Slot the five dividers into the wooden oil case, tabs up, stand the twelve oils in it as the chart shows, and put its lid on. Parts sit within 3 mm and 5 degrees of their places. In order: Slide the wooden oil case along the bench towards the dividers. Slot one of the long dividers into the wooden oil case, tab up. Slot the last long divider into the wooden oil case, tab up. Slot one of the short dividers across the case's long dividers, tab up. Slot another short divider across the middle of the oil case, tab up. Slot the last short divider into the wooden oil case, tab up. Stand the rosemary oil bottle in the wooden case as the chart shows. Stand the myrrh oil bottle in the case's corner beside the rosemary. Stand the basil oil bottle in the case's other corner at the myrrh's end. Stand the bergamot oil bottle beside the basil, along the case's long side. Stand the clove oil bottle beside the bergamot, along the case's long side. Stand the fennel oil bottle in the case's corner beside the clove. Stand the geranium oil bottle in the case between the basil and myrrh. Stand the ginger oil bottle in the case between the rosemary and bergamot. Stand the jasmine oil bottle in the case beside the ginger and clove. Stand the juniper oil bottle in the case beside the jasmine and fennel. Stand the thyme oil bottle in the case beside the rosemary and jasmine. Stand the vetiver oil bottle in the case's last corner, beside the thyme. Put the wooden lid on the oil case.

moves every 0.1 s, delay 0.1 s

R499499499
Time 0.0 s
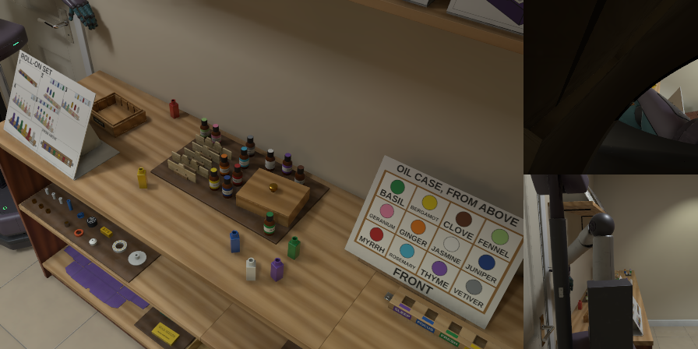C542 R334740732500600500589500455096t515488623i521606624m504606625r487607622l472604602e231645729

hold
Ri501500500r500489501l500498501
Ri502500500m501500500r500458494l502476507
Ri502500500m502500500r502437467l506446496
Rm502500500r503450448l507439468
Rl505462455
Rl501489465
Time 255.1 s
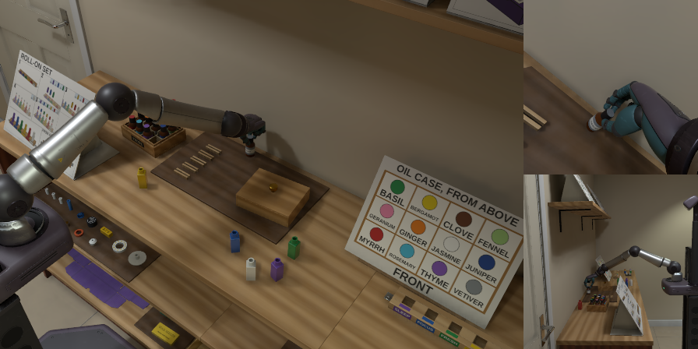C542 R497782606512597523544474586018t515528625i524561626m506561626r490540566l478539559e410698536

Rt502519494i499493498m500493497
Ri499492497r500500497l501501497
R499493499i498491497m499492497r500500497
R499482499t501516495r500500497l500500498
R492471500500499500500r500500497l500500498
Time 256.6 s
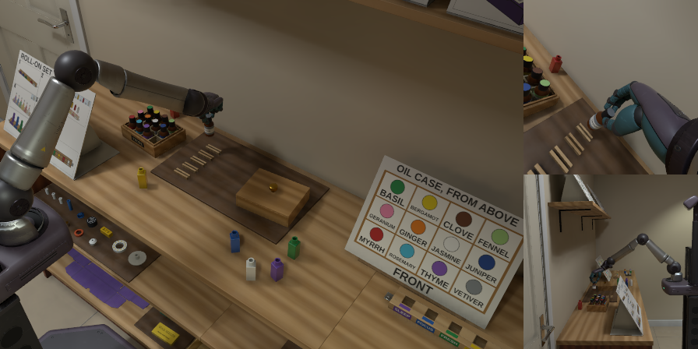C542 R456762610506596526522474594014t515532624i523561625m505561625r490542556l478542551e389669529

R430483504499487500500
R430484503500487500500
R430484503500487501500
R435489503500488501500
R443498503500489501500
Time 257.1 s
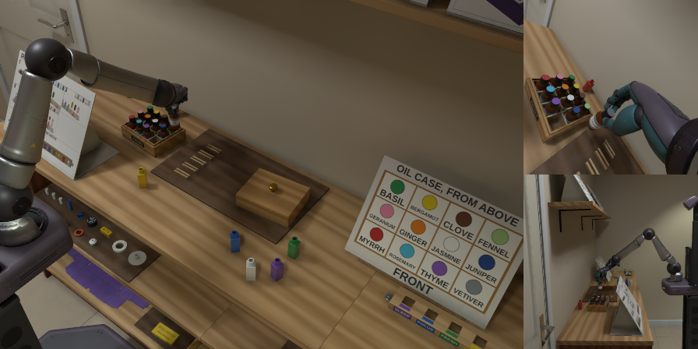C542 R428756612502597526505474596014t515532624i523561625m505561625r490542556l478542551e377660523

R458507502500492500500t500517495r499501500
R475513500500495500500
R489513499
R497510498
R500505499
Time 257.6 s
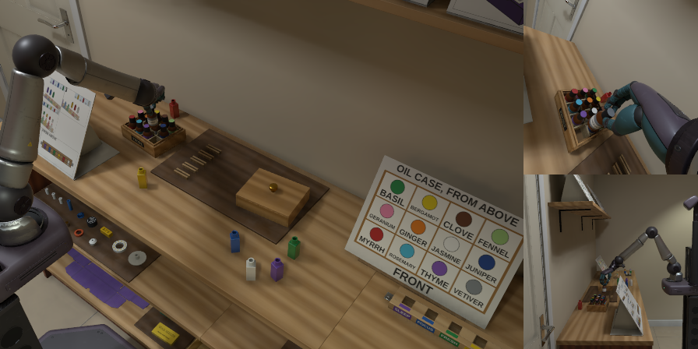C542 R414759613499597526496474597014t514532624i523561625m505561625r490543556l478542551e375659523

R500502499
hold
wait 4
R501499498
hold
hold
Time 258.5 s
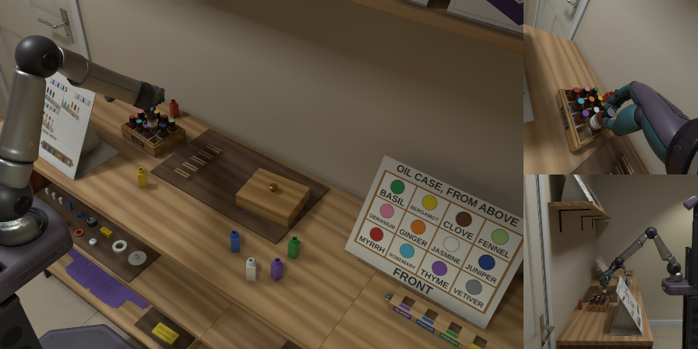C542 R414760613499597526496474597014t514532624i523561625m505561625r490543556l478542551e375660524

R500510498499500500500
R500521497498500499500
R500529498
R500530498
R500531498499500500500e515514511
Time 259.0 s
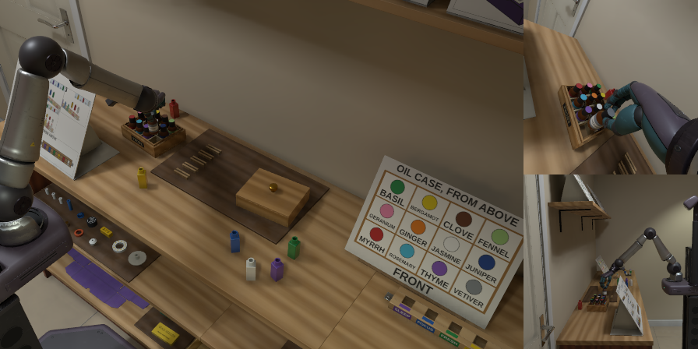C542 R414767613500597524496476597014t514532624i523561625m505561625r490543556l478542551e378662527

R500531498
R500530498
R500526499
R499520499
R500514499
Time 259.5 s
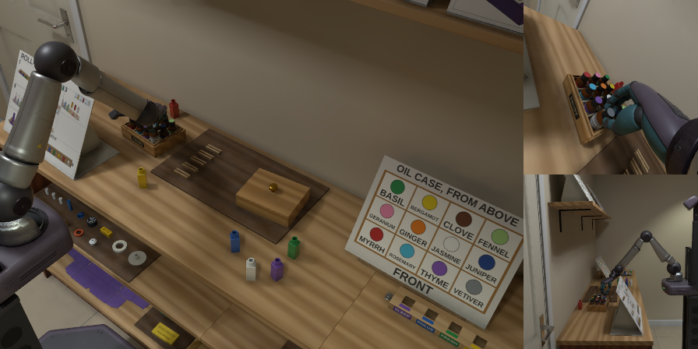C542 R414779613500597523496477597014t514532624i523561625m505561625r490543556l478542551e383668531

hold
R500503498
hold
hold
R500499499
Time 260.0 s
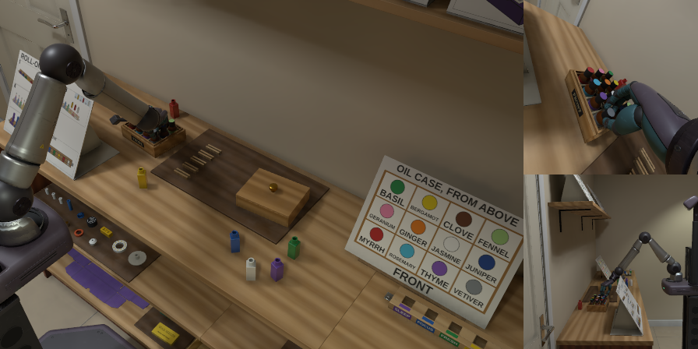C542 R414782613500597523496477597014t514532624i523561625m505561625r490543556l478542551e384669532

hold
Rt501509498i500496499m500496499
R500498499t501500500i500499500m500499500
Rt500498500i500502500m500502500
R500497499t500496500i499504500m500504500
R500491499t500490500i500511500m500511500r500499502l500499501
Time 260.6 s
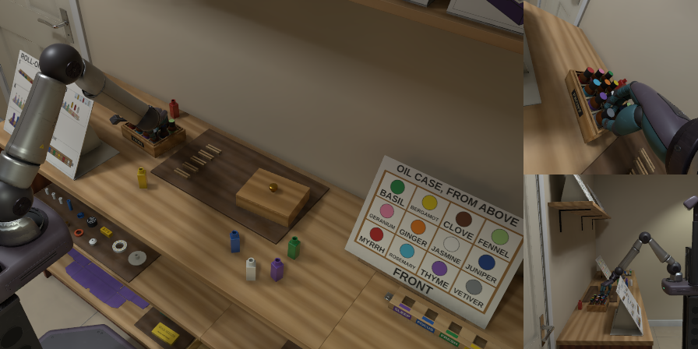C542 R414781613500597523496477597019t514529625i523563625m505563625r490543556l478542551e384669532

R500481498t500490500i500511500m500511500r501497503l501497503
R509474493500501500500t501494500m501507500r500498506l500499504
R524472484499502500500i500502500l500499503
R541476474498504500500r500500503l500501504
R552483468496504501500r500500502l501499504
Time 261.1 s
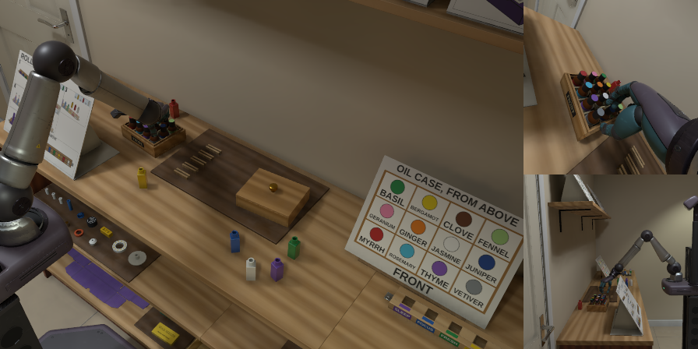C542 R420773609500597523498477597038t515520625i524573625m506573625r490540562l478540556e382665527

R557490464496505501500r500500502l501499504
R559495463496505501500r500500502
R560496462496505501500r500500502
R560496462496505500500r500500502
R560496462496506500500
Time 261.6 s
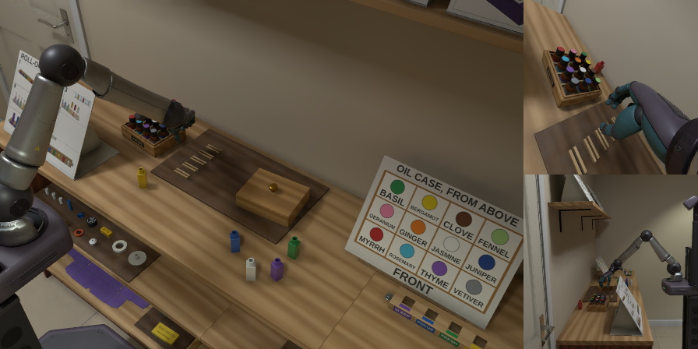C542 R444770594500599517505483598038t515520625i524573625m506573625r490540565l479539559e388666525

R560496462496506500500
R560496463496506501500
R560496463496505501500
R560497463496505501500
R560497462496505500500
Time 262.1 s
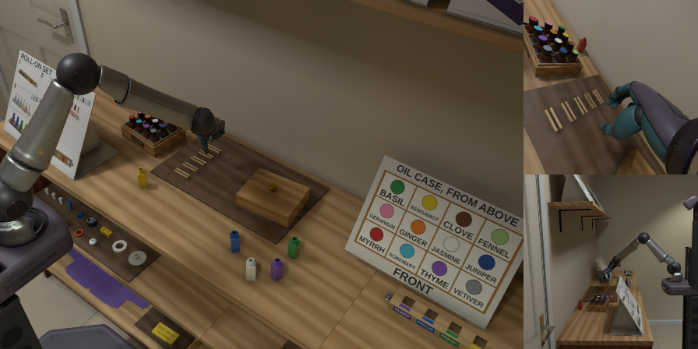C542 R468769579500599512512488599038t515520625i524573625m506573625r490540566l479539560e398672524

R560496462496506500500e531522493
R559496463496505500500e532524492
R560496463496506500500e533527490
R559496463496505500500
R559496463496505500500
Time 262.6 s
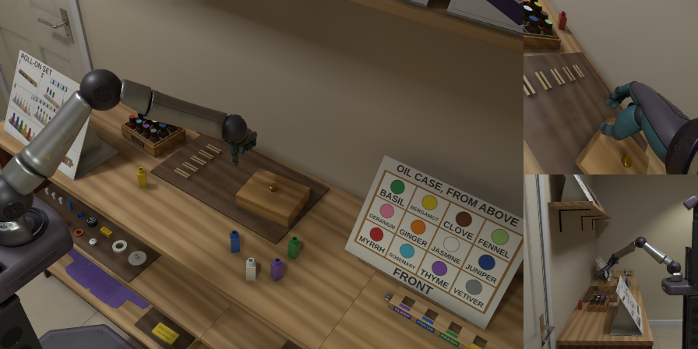C542 R493768564500600506520494598038t515520625i524573625m506573625r490540566l479539560e411682520

R559497463496505500500
R555502465496505500500
R547509470497505500500
R533515478498503500500
R518517487
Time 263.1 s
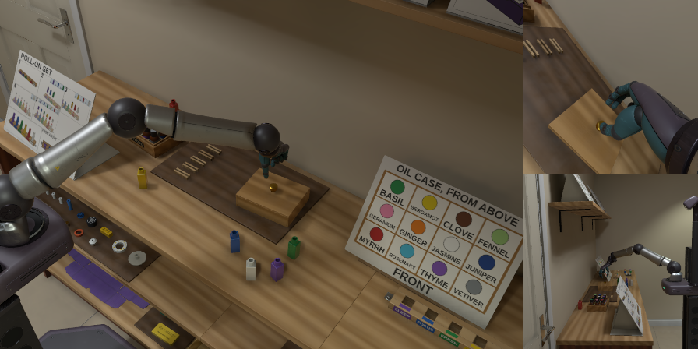C542 R514769550500600501526499597038t515520625i524573625m506573625r490540566l479539560e425699514

R507515495
R501510499
R499506500
hold
hold
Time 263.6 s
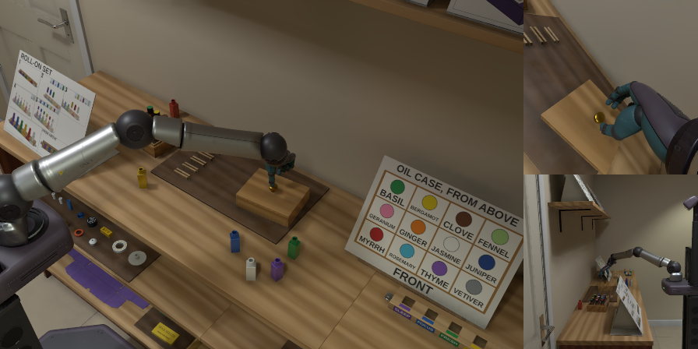C542 R516774549500600500526500596038t515520625i524573625m506573625r490540566l479539560e427703513

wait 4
R498498500
hold
hold
R498499500
hold
hold
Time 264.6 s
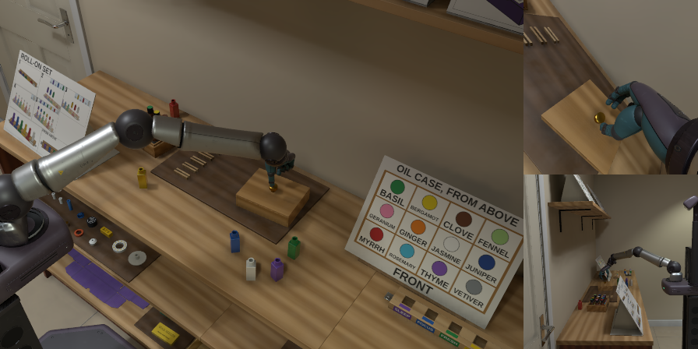C542 R516774549500600500526500596038t515520625i524573625m506573625r490540566l479539560e426702513

R498507499500501500500
R498515498
R498523498
R498526498
R498523499
R498518499
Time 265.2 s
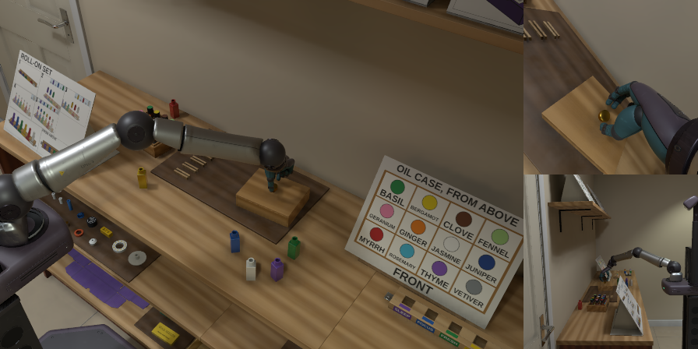C542 R515781549500600500527500596038t515520625i524573625m506573625r490540566l479539560e427705514

R499510500
hold
hold
hold
Rt500507500i500495500m500495500
hold
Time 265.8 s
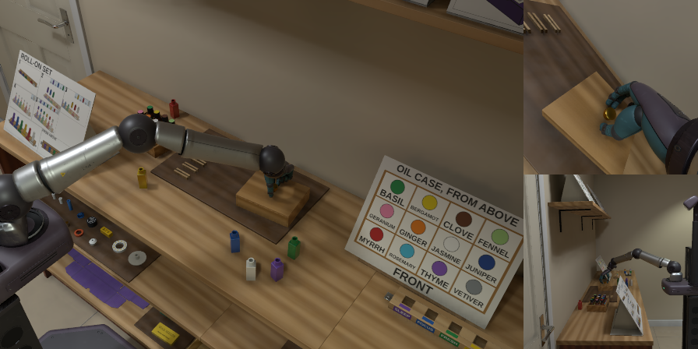C542 R515784549500600500527500596038t515520625i524573625m506573625r490540566l479539560e428707514

Ri500495500m500495500
R498502500500500500500t500507499i500495500m500495500
Rt500507499i500495500m500495500
Rt500507499i500495500m500494500
R499501500i500495500m500494500
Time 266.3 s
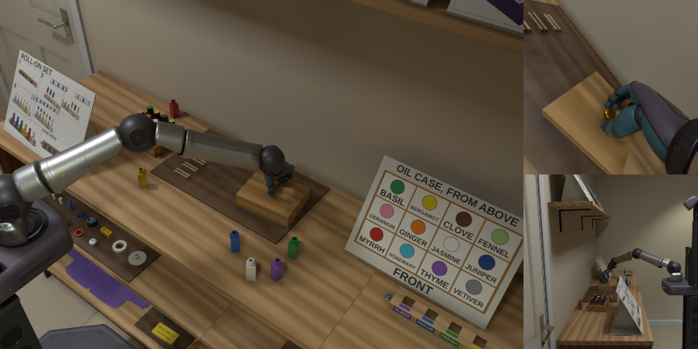C542 R515784548500600500527500596023t515526625i524564625m506565626r490540566l479539560e428707514

Rt500505500i500495500m500497500
Rt500502499i500499499m500499499
Rt501513496i499495498m499495497r500500499l500500499
Rt502522492i498490496m499489495r500500497l501500497
Rt503529489i498486495m499486494
R498495500t503527490r500500497l501501497
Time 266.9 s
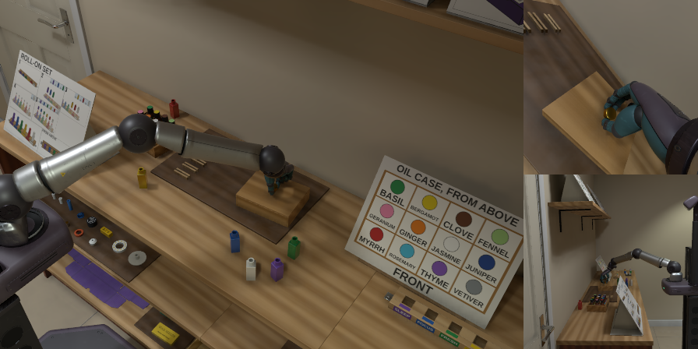C542 R515785549500600500527500596016t515530624i524561625m506561625r490540564l479539557e428707514

R498483500r500500497l501500497
R491473506l500500498e491479502
R477465517500501499500r500500497l500500498
R462468529500502499500
R451474538500503500500r500501497l500501498
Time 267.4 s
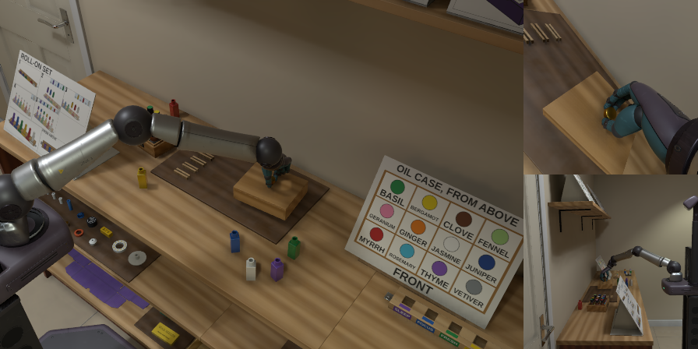C542 R510776553500600500528500596015t515530624i524561625m506561625r490540559l479539554e422697517

R447481542500503500500
R445485543500503500500
R444487543499503500500t502526490r500501499l500501499e457466521
R443487543499503500500
R443487543500503500500
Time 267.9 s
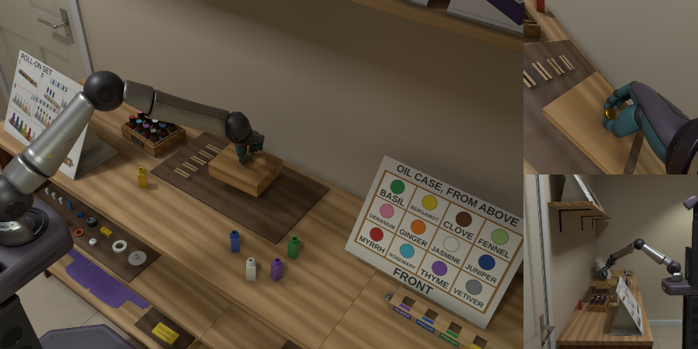C542 R489770571500600500533500595015t515531624i524561625m506561625r490541557l478541552e405681527

R444487543500503500500r499501499l500501499
R444487543500503500500
R444487544500503500500
R444487544500503500500
R444487543500503500500e460486511
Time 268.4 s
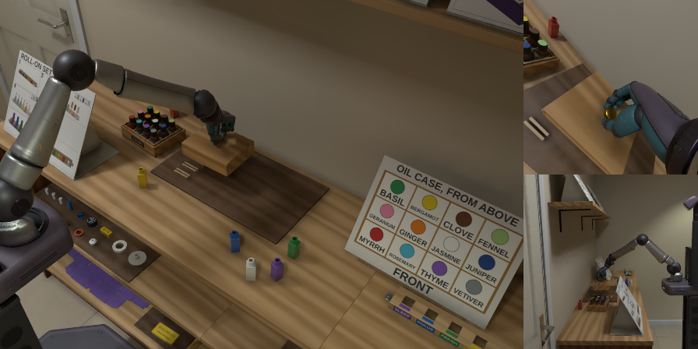C542 R467765589500600500537500593015t515531624i524561625m506561625r490542556l478542551e387672533

R444487543500503500500e461488510
R444487543500503500500
R445487543500503500500
R445487543500503500500
R445487543500503500500
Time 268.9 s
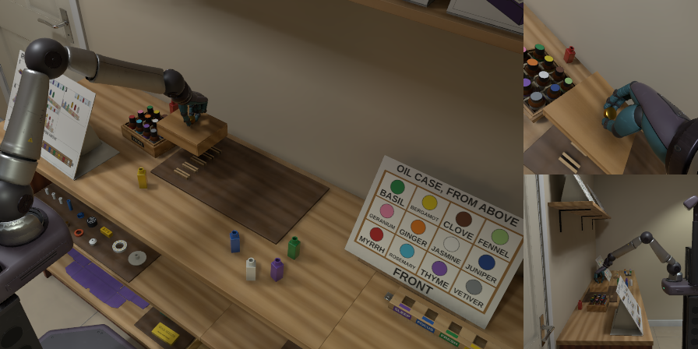C542 R444760608500600500541500591015t515531624i524561625m506561625r490542556l478542551e370668538

R444488543500503500500
R445488543500503500500e459505513
R445488543500503500500e460508513
R449492540500503500500
R455501535
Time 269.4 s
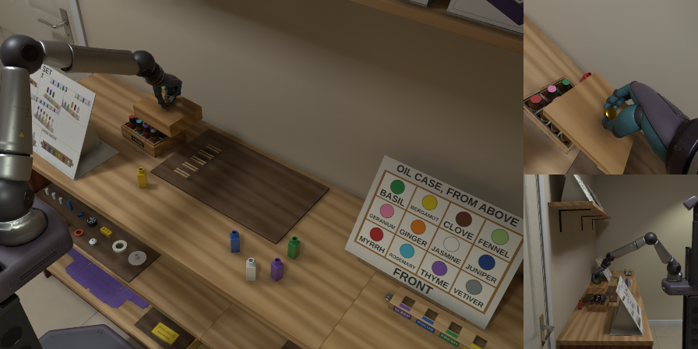C542 R422756626500600499545501589015t515531624i524561625m506561625r490542556l478542551e354670544

R467509525500502500500
R481514514
R492513504
R498509500501500500500
R500505499
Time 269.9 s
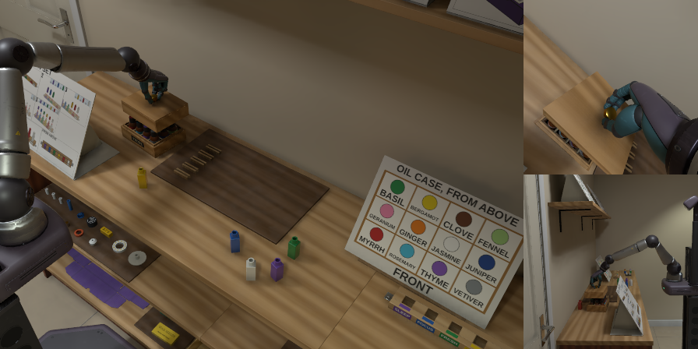C542 R414761633500600499546501589015t515531624i524561625m506561625r490542556l478542551e348674548

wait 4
R500498498
hold
R501498497
hold
Rt501526490i497486495r500501499
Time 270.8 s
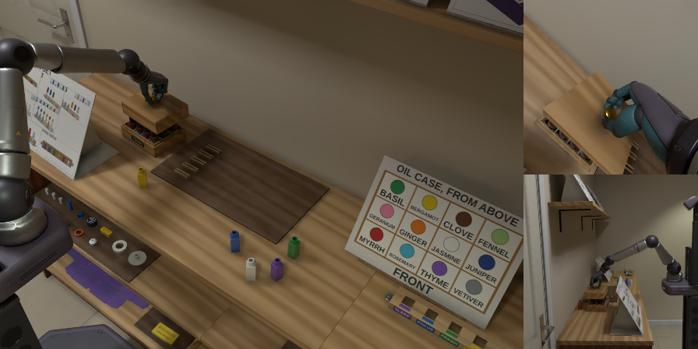C542 R414762633500600500546500589015t515531624i524561625m506561625r490542556l478542551e348674548

hold
hold
hold
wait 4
R494503496500501500500
R487508494501502501500
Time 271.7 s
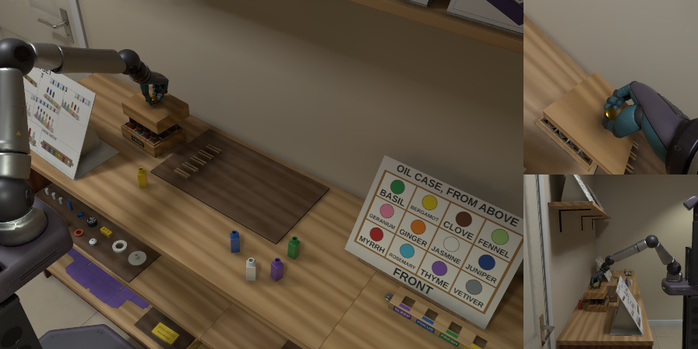C542 R414762632500600500546500589015t514530624i524560625m506561625r490543556l478542551e348674548

R486516494
R489522495
R495522496e504505505
R498518497e506504505
R500510498e505503503
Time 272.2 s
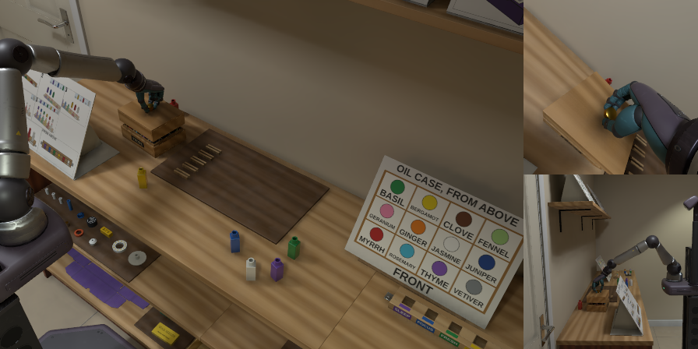C542 R410770631499600500548500588015t514530624i524560625m506561625r490543556l478542551e348675548

Re502502502
hold
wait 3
R500500499
R500502499
R500503499
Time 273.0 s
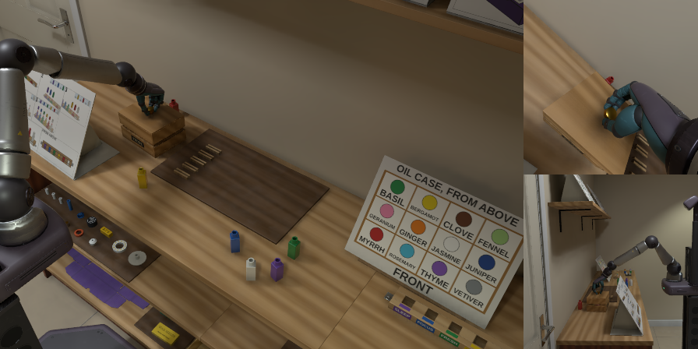C542 R410772631499600500548500588015t514530624i524560625m506561625r490543556l478542551e348675549

R501503498
R500503498
R500503498
hold
R500501499
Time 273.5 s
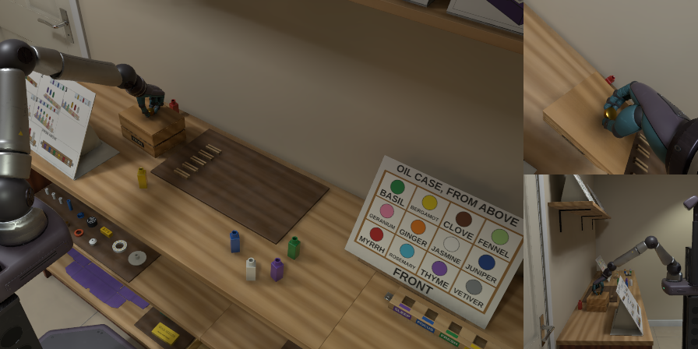C542 R410773631499600500548500588015t514530624i524560625m506561625r490543556l478542551e349676549

hold
hold
hold
R500500498
R500501498
R500503498
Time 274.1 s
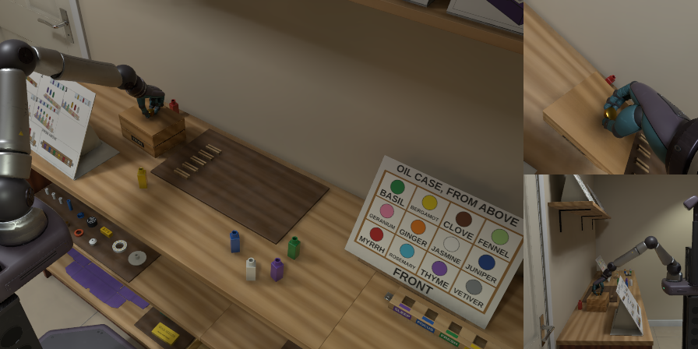C542 R410774631499600500548500588015t514530624i524560625m506561625r490543556l478542551e349676550

R500503499
Rt503526490m500487494
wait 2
Rt501514496i498493497m500493497
Rt499500500i499500500m499500500
R501499498t500498500i500502500m500502500
R501497498t500496500i500504500m500504500
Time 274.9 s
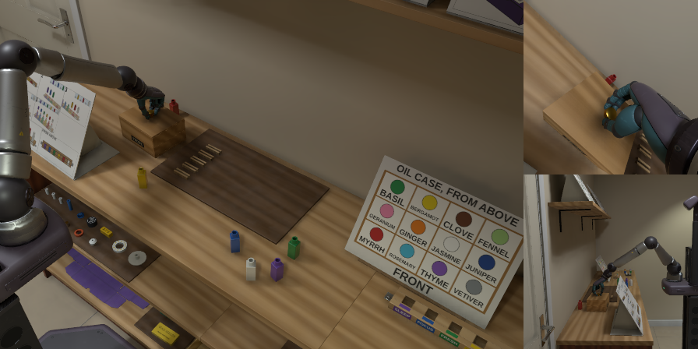C542 R410775631499600500548500588017t514529624i524561625m505562625r490543556l478542551e349677550

R501487498t501490500i501511500m500511500r500499502l500499501
R500474498t501489500i500513500m501512500r501497503l501497503
R500457499t501494500i500509500m501508500r500498506l500499504e490488489
R500445499t500499500i500502500m501502500r500499504l500499503e489485486
R500442499i500499500r500500503l500501504e490485485
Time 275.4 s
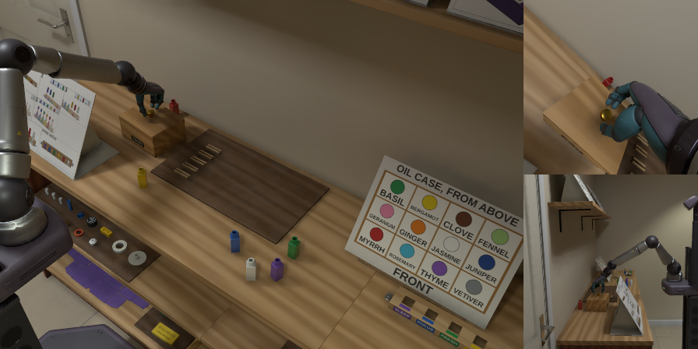C542 R410767631499600501547500588041t515519624i524575625m506574625r490540560l478540554e346673547

R500447498r500500502l501499504e491488487
R500459498r500500502l501499504e494492491
R501470499r500500502e496495494
R501482498r500500502e498497497
R500490499r500500502e499499499
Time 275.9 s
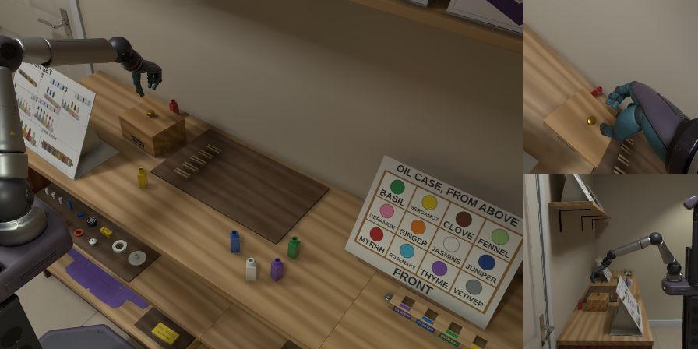C542 R410749631499600501548500588039t515520624i524573625m506574625r490540564l479539559e343669543

Rr500500502
R500497499
hold
hold
hold
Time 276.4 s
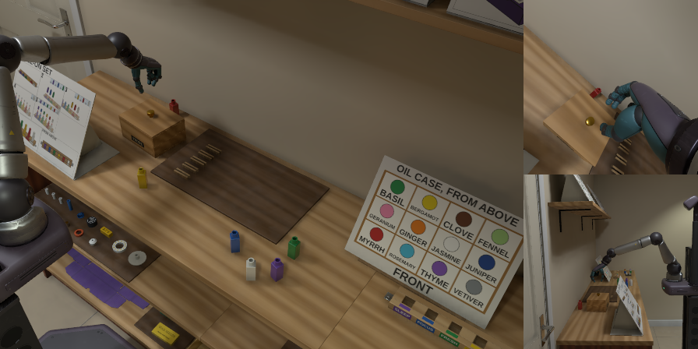C542 R410747631499600500548500588039t515520624i524573625m506574625r490540566l479539560e343669542

hold
hold
hold
hold
hold
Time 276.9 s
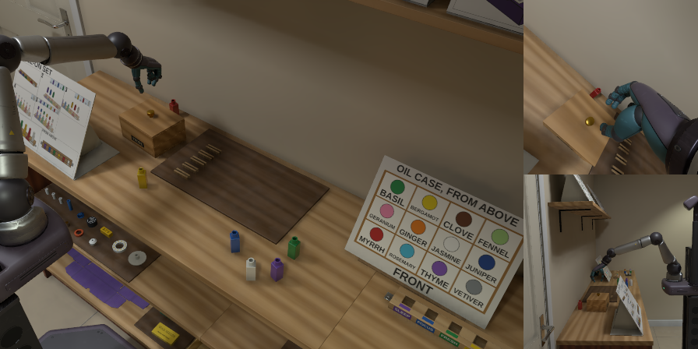C542 R410747631499600500548500588039t515520624i524573625m506574625r490540566l479539560e343669542

hold
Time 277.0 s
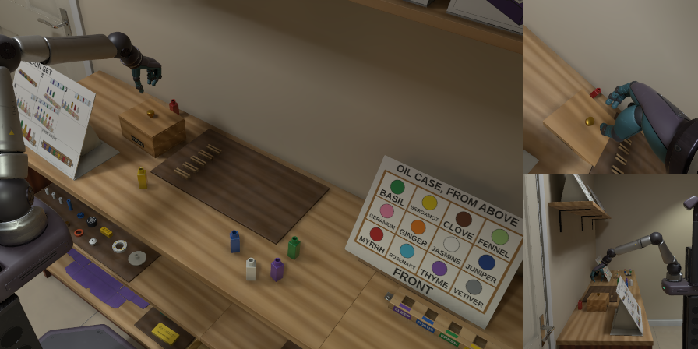C542 R410747631499600500548500588039t515520624i524573625m506574625r490540566l479539560e343669542

hold
hold
R500499498
done
